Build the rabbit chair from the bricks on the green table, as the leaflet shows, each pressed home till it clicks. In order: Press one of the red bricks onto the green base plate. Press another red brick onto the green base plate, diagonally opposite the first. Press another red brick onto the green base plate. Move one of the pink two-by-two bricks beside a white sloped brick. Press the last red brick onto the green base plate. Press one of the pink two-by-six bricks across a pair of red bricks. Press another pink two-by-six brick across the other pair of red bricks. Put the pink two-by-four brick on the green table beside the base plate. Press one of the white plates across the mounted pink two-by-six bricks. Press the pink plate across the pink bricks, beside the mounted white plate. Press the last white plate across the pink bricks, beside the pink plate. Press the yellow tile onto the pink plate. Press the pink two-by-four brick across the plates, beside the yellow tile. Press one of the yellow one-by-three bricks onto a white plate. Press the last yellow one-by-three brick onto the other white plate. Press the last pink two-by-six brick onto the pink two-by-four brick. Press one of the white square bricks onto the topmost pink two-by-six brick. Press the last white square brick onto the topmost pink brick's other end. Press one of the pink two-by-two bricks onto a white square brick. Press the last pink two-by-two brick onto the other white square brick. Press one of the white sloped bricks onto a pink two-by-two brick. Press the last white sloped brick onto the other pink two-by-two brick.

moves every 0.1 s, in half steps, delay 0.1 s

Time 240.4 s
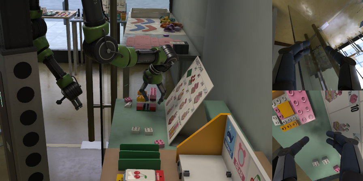C523 R522651582508599508596494473045t500469645i512531646m488530647e467574523 L418682638508578562433458562041t500529645i512472647m488472647e380574609

R504528444495412483500t500502500i500498500m500498500
R502524442493412483500t500506499i500495499m500494499
R502520442491412484500t500497501i500501500m500501500
R498516440488412486500t500498501
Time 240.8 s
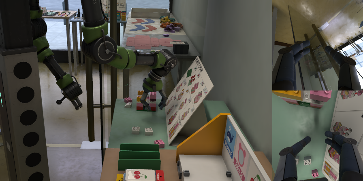C523 R523657572514598512595483527036t500474644i512527646m488526646e465574521 L418682638508578562433458562041t500529645i512472647m488472647e380574609

R494512439487412488500i500502501m500502501
R490504437484414490500i500501501
R486500435482414495500
R483496432480414499500
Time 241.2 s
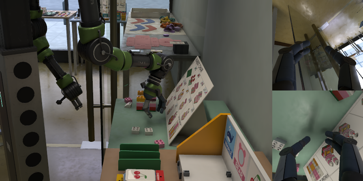C523 R523659563514598512570481569040t500471645i512528647m488528647e461575518 L418682638508578562433458562041t500529645i512472647m488472647e380574609

R478496429480414502500
R476496425480414504500
R472500423480416510500
R473506427481424512500
